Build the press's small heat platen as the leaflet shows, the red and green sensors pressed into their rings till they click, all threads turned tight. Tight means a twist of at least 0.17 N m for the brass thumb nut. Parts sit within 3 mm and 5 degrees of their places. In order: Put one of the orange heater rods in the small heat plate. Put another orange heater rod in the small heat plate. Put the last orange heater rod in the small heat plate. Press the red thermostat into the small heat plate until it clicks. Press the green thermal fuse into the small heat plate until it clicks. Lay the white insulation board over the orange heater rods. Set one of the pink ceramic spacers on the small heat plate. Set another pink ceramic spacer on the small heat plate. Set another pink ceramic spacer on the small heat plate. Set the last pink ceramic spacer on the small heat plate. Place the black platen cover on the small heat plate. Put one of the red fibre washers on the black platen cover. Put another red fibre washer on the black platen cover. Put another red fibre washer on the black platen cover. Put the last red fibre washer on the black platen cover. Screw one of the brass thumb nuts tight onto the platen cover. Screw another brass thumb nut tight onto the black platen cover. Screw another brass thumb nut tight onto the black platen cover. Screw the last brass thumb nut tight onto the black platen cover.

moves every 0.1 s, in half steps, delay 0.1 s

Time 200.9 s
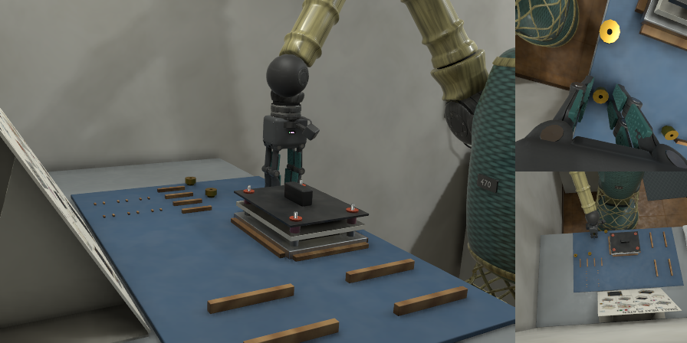C514 R516574532500600500412499452036e573429592

hold
hold
R501498498
R501498498500500500495
hold
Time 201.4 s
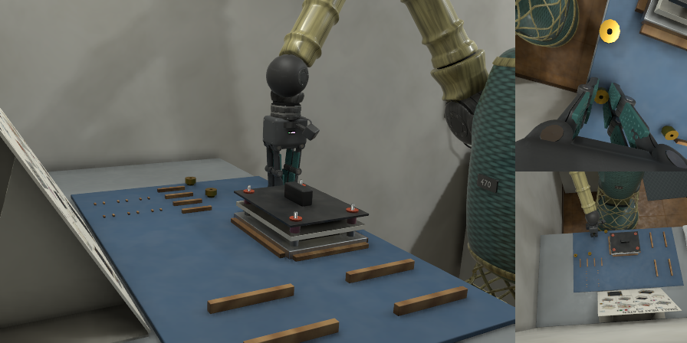C514 R516574532500600500412499452020e573429592

hold
R500470500
R499438497
R502412485
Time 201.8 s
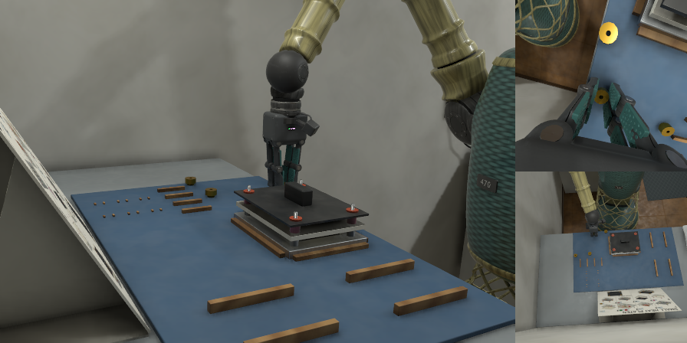C514 R516569531499600500412499452020e574428593

R503408467
R501420441
R504442417
R504470401e500500431
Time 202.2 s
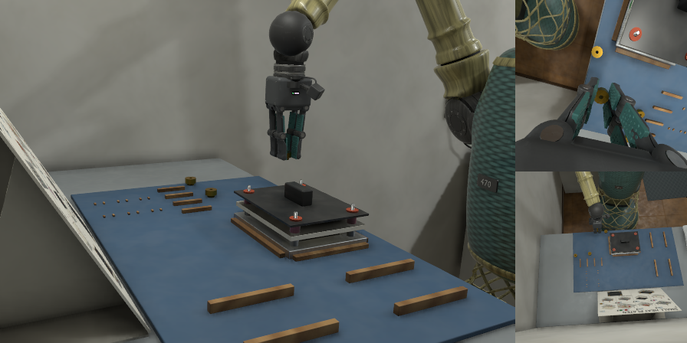C514 R517553525499600500412499452020e582423596

R503488394
R504498392
R505500395
R505500395
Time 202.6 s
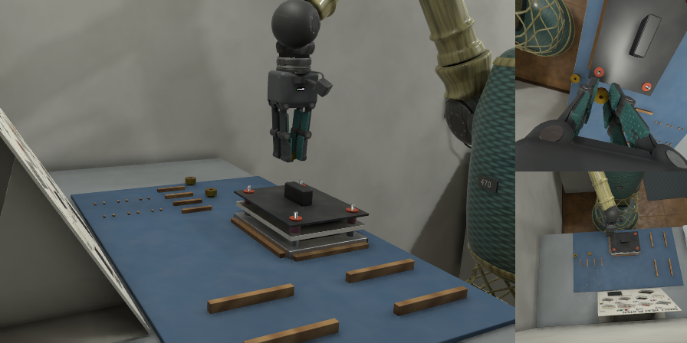C514 R518549499500600500412500452020e581424580

R504500392
R503502394500498500500
R503502394
R505500395
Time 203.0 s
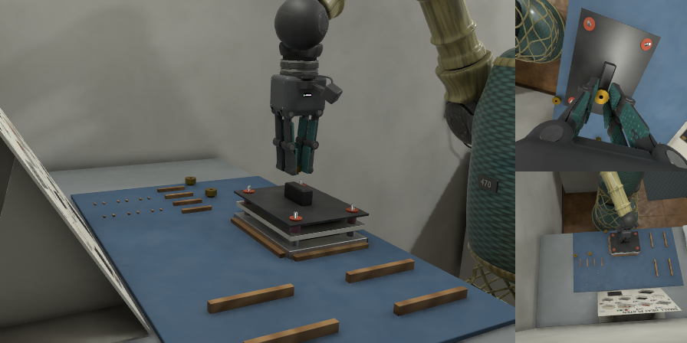C514 R519549476500600501412500452020e578429562

R506500393
R502500395
R504502401
R502514432
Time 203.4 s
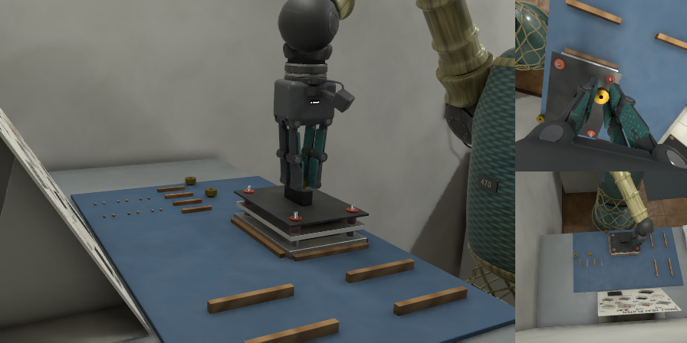C514 R520549453500600501412500452020e577436545

R501524466
R500518488
hold
hold
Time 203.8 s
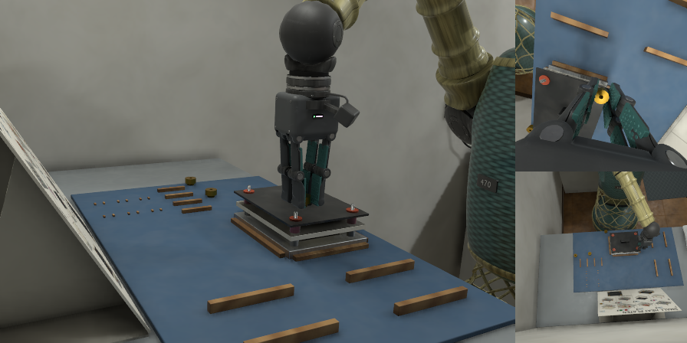C514 R520553445500600500412500452020e575441537

hold
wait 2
R501500503
hold
R499500502
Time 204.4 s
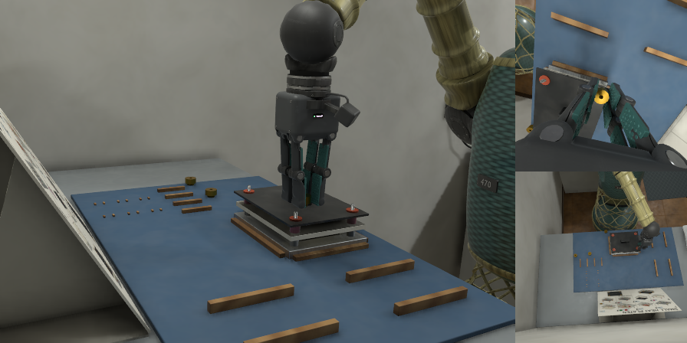C514 R520552446500600500412500452020e575441538

hold
hold
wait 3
R496508511
R490518522
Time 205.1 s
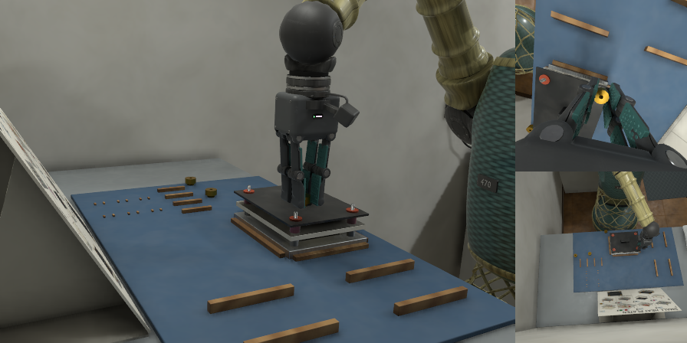C514 R520553446500600500412500452020e575441538

R490520522
R493516512
R500514504
R502514501
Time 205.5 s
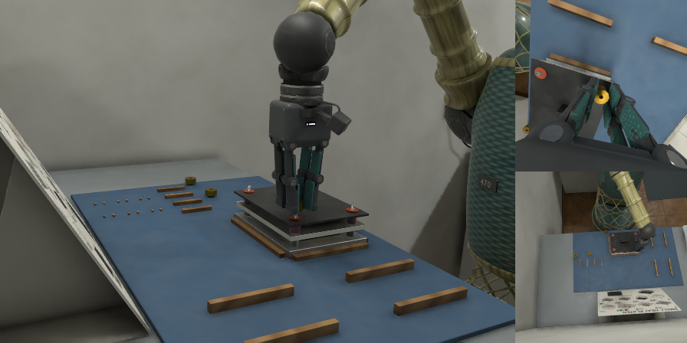C514 R518556450500600500412500452020e573441539

hold
R501502498
hold
hold
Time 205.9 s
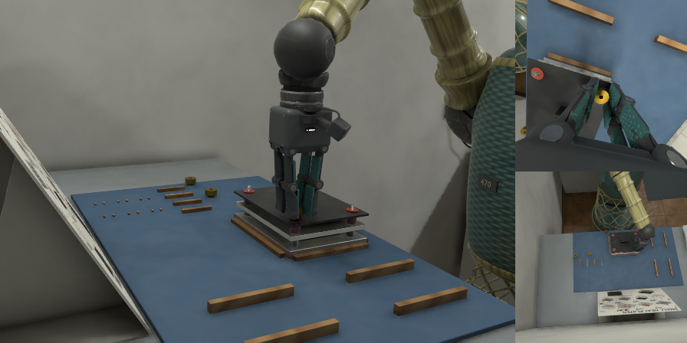C514 R518558450500600500412500452020e573441539

R500502500
R500504500498508499500
R500504500500540500500
R500504500500574500500e527496476
R500504500500588500500e511498488
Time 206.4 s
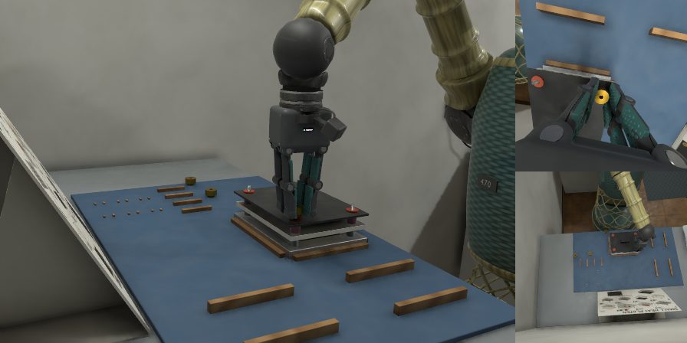C514 R518558450500600500407500463020e575441537

R500504500502586501500e504500493
R500504500502556501500
hold
R500504500500504500500
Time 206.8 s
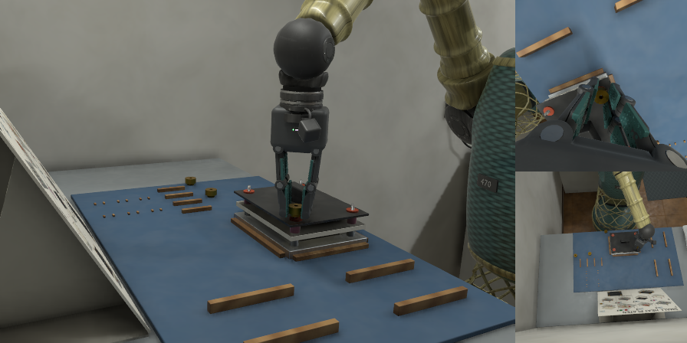C514 R518558450500600500402500519020e577440536

hold
R500504500500500500510
R497504501500500500505
R494504499
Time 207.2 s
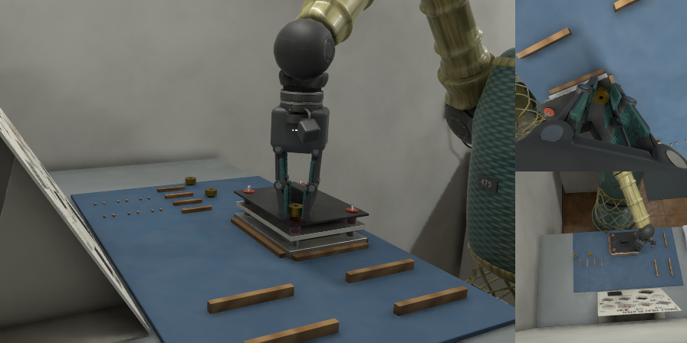C514 R518559450500600500402500519030e577440535

R492500482500496500500
R494498467500492500500e473522494
R498500471500492500500e472516505
R507500492500492500500e480504514
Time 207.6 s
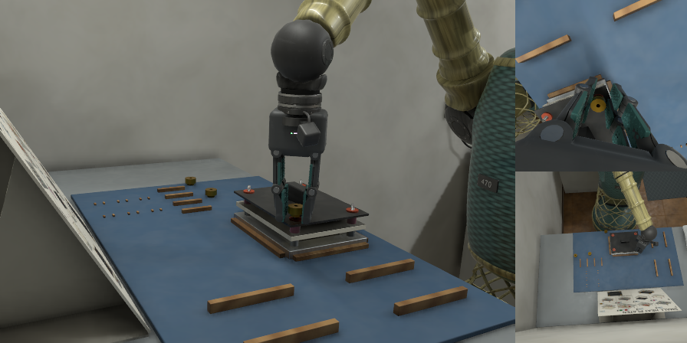C514 R517559445500600500401500516025e575443534

R511498518499492502500e491492525
R510498535499490502500e499484534
R509498544500490500500
R506498545501492498500
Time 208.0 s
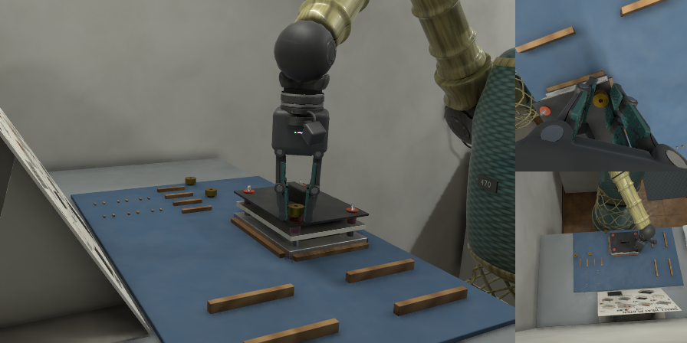C514 R518559449499600500401499510025e572442539

R499498530501492498500
R490500510501492498500
R489500482500492500500
R491500463500490500500
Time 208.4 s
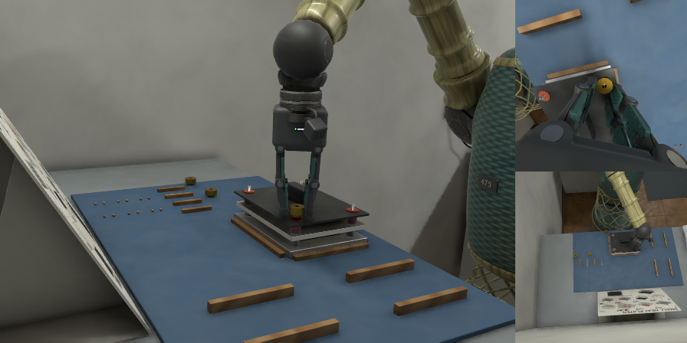C514 R518559454500600500400500503026e570441544

R496500451500490500500
R499500453499492502500
R507500472499492502500
R509500492499492502500
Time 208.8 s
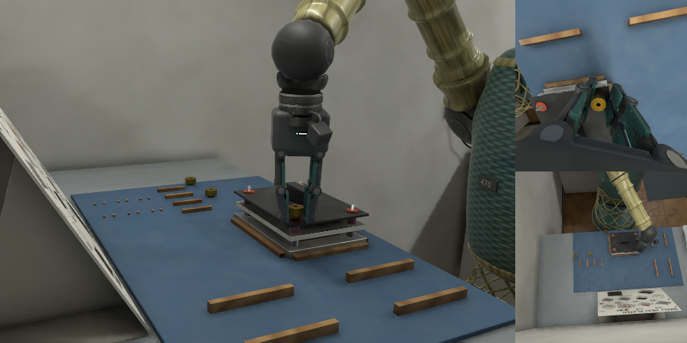C514 R518559446500600500400500495025e569445539

R508500518499492502500
R504500537500492500500
R501500547501492498500
R497500546501490498500
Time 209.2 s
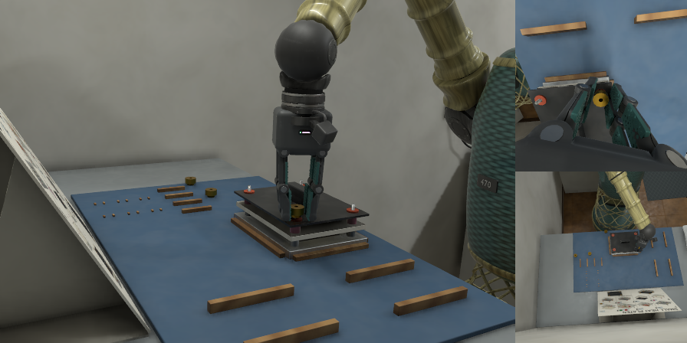C514 R519559450500600500401500489025e569443542

R493498528500490500500
R491498508500492500500
R495500481501492498500
R500500461500490500500
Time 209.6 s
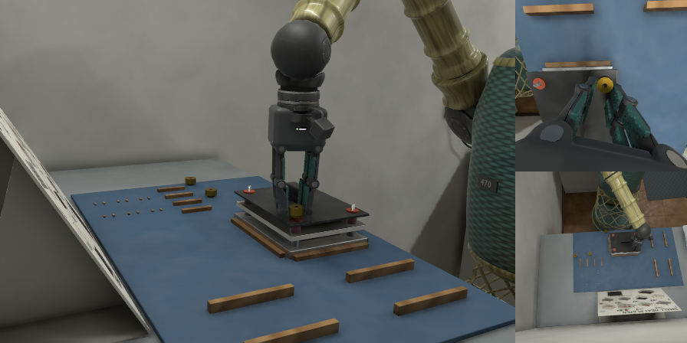C514 R517559454500600500402500482026e567442547

R504500452500492500500
R508500454499492502500
R510500474499492502500
R510500494499492502500
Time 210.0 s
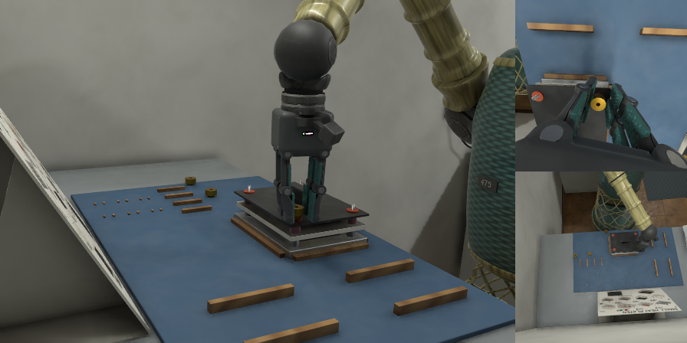C514 R519559446500600500403500475026e566445541

R503500518500490500500
R497500537500490500500
R489500547498492499500
R489500544498492499500
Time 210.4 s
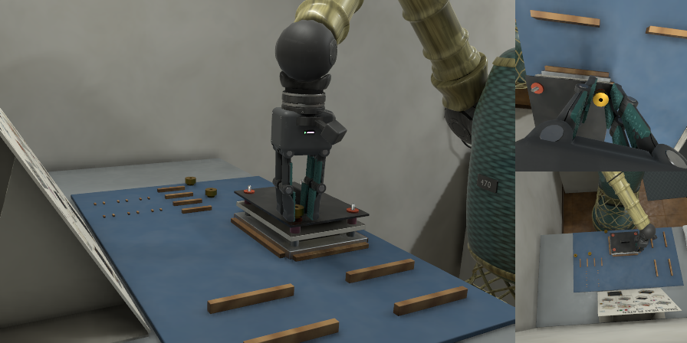C514 R519559450500600500405500469025e565444544

R487498527501492498500
R488498505503492499500
R498498480502490501500
R508498461499492502500
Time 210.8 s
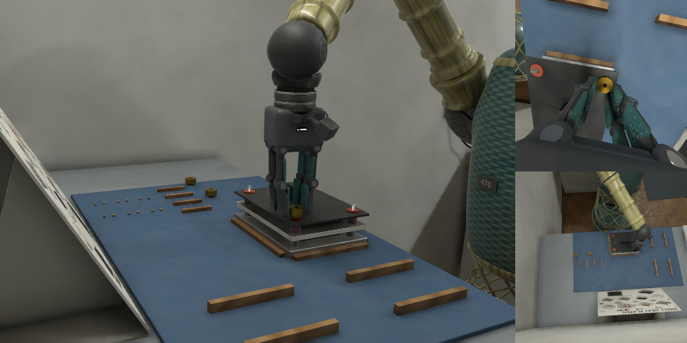C514 R516559454500600500407500462026e563444549

R515500453500492500500
R516500456500492500500
R516500477499492502500
R511500497497492501500
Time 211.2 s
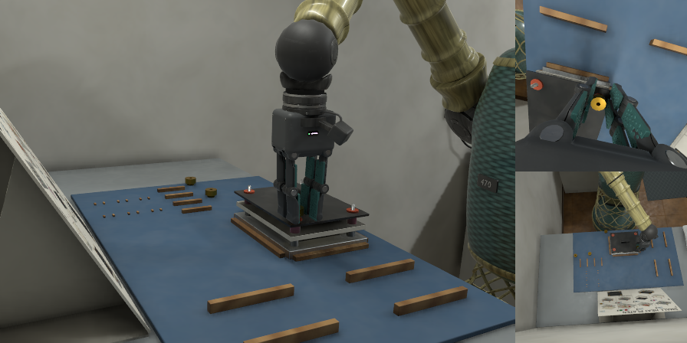C514 R519559447501600501410501457026e563447544

R501500519497490501500
R488500537500490500500
R481500545500492500500
R479498541500492500500
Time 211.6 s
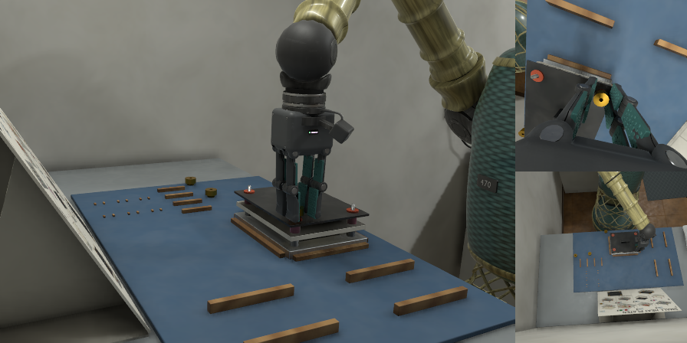C514 R518559450500600500413500450025e562446547

R483498522501492498500
R489498503501492498500
R502500480500490500500
R517502466502492501500
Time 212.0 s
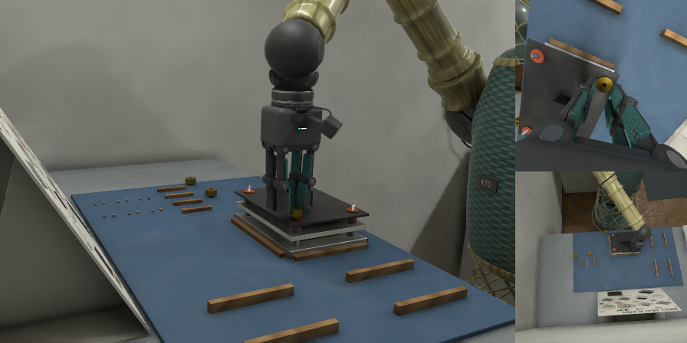C514 R515559453500600500417500445026e559446552

R525500457500492500500
R526500459500492500500
R521500480499492502500
R513500498499492502500
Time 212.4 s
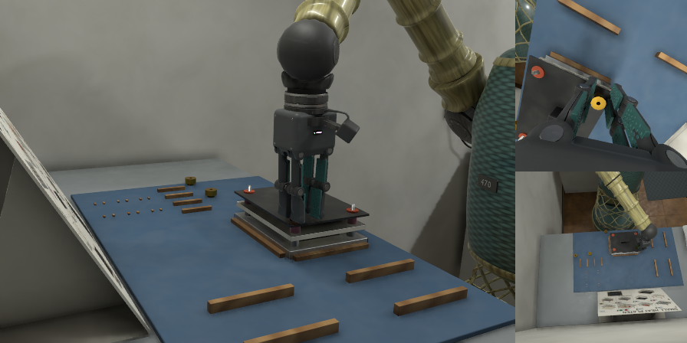C514 R521559446500600501421501439026e560448546

R496500519498490499500e497492517
R481500533498490499500
R473500540500492500500
R472502537500492500500
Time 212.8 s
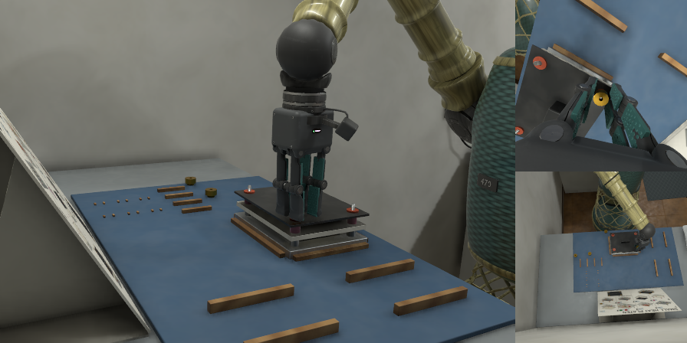C514 R519559450500600499425499433025e560446549

R477500519501492498500
R486500504503492499500
R491500495
hold
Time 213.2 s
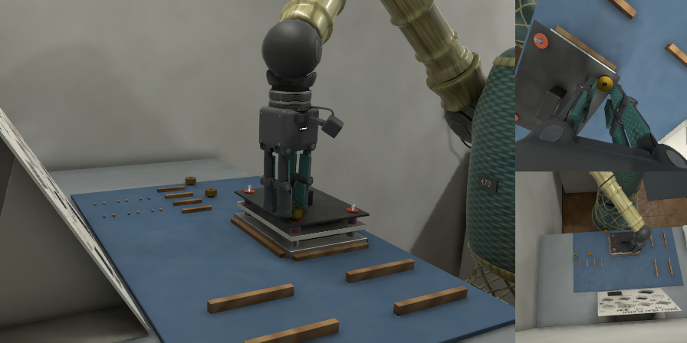C514 R514559453500600500429500430025e557448552

hold
R511500485499496502500
R524500470499492502500
R533500462499492502500
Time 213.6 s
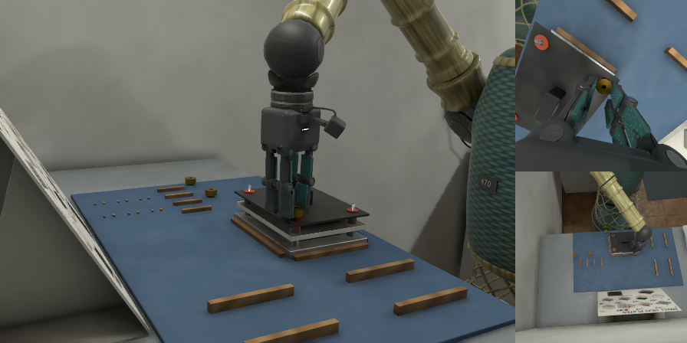C514 R516559452500600500431500427026e557448552

R533500466500492500500
R525500484498492499500
R513500501497492501500
R492498518497492501500
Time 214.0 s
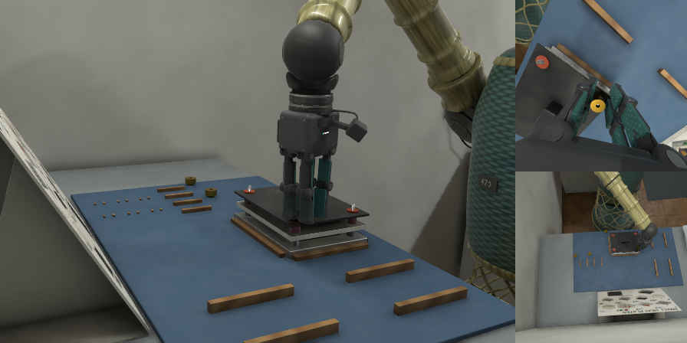C514 R522559447500600501435501424025e558448548

R475498527500492500500
R465498533501492498500
R465500529500490500500
R473500515500490500500
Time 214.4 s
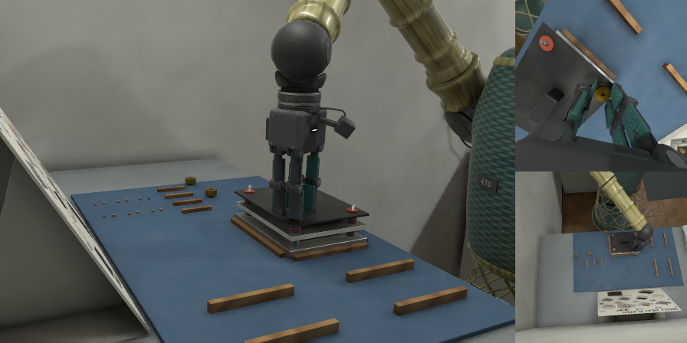C514 R517559451500600499442500419026e556449552

R488498498502492501500
R510498483502492501500
R529500473500492500500
R539500472500492500500
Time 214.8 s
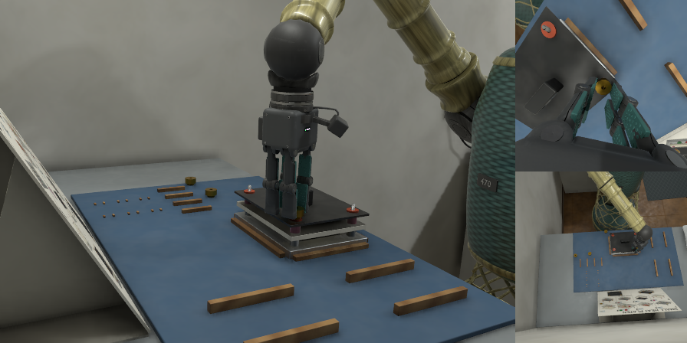C514 R516559451500600500447500415026e554450553

R538500473500492500500
R530500487498492499500
R518500501498492499500
R489500515498490499500
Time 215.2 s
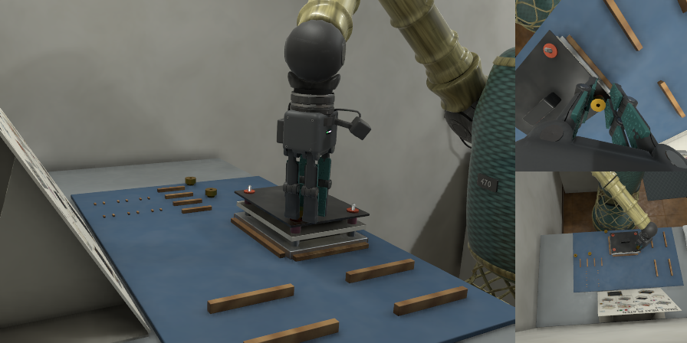C514 R522559448500600500453500412025e556449550

R470500524498490499500
R457500526500492500500
R457500524500494500500
R470500508502492501500
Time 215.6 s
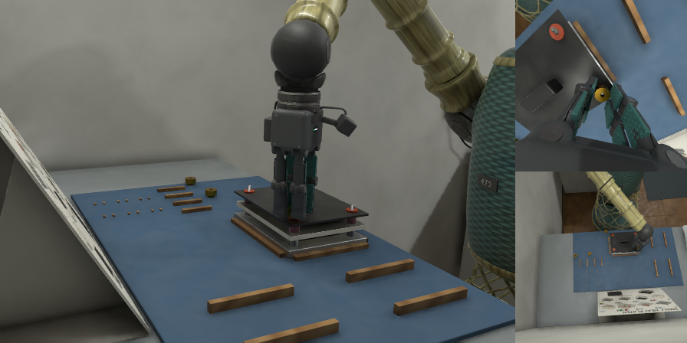C514 R517559451500600499459499409026e552451554

R485500498502492501500
R513500485502492501500
R532500479500492500500
R545500477500492500500
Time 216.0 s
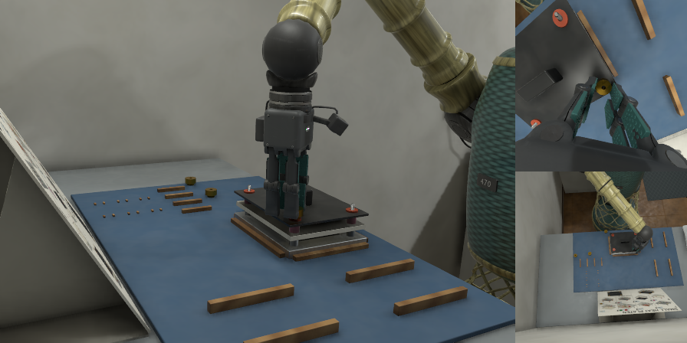C514 R515559451500600500465500406026e551452555

R545500482500492500500
R532500497500492500500
R514500508498490499500
R486500513498490499500
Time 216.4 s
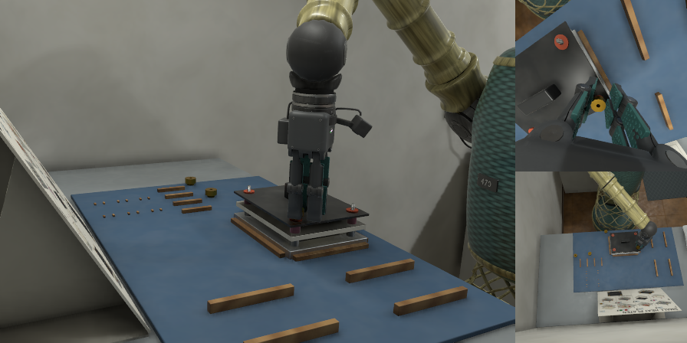C514 R523559449499600501472500404026e553451553

R466500515498492499500e476518521
R453500517500494500500e473522519
R453502514501492498500e477520512
R468502503500492500500e486514501
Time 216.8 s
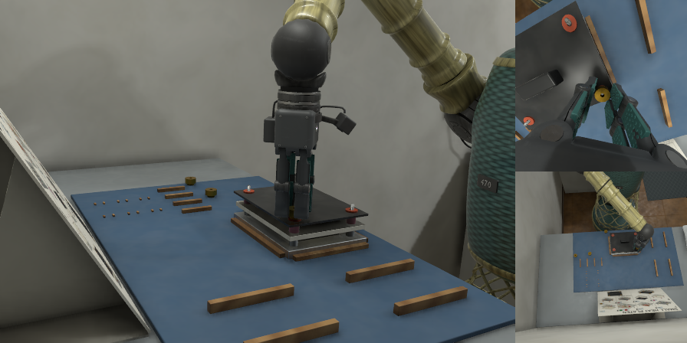C514 R517559450500600499478499402026e549454557

R488500493502492501500e492510493
R516500488502492501500
R534500489500492500500
R528498495499490502500
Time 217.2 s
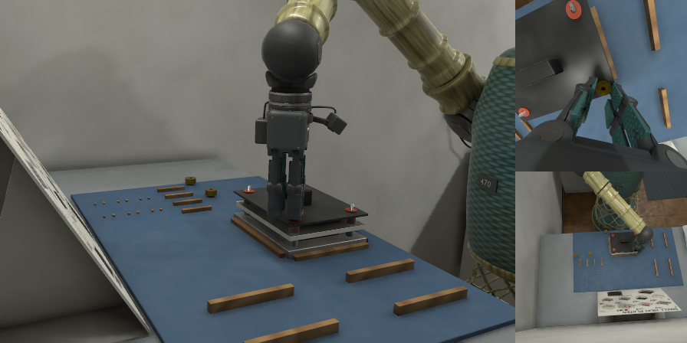C514 R514559450500600500484500401026e547456556

R513498501499498502493
R503500502500542500500
R501500503501586498500
R502500501500606500500
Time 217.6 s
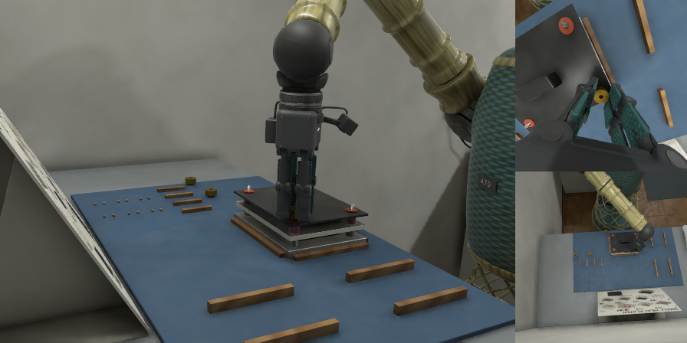C514 R518559450500600500467500406022e550453555

R502500501500608500490
R502500501500590500490
R503500499502566501490
R502498501503556499490
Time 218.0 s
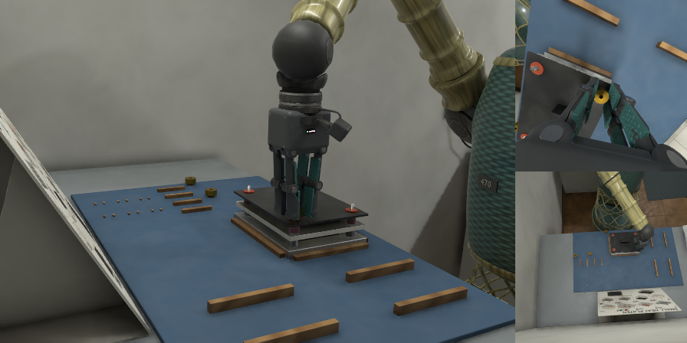C514 R518559450500600499414499448020e561446548

R502498501501552498500
R502498501500534500500
hold
hold
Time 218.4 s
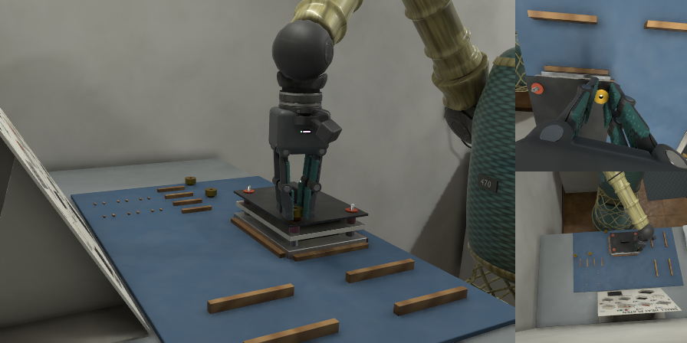C514 R518559450500600499403500474021e567443544

R502498501500506500513
hold
hold
hold
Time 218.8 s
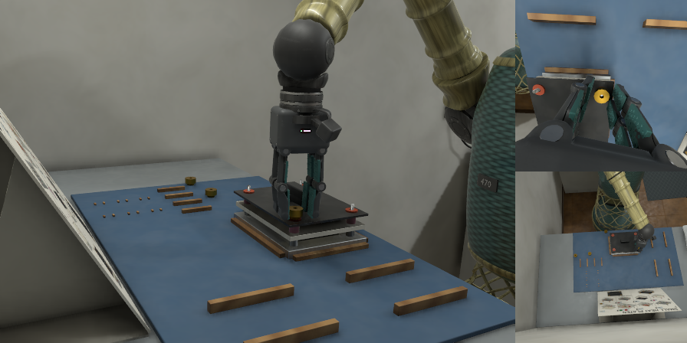C514 R518559450500600499403500476034e568443543

hold
hold
R497472505
R490448517
R475454548
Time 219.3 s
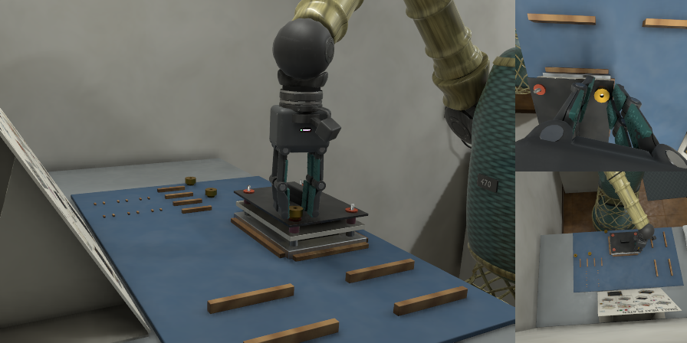C514 R518557450500600499403500477034e568442544

R457476575501502498517
R447494589
R447500592502502501500
R450498591502502501500
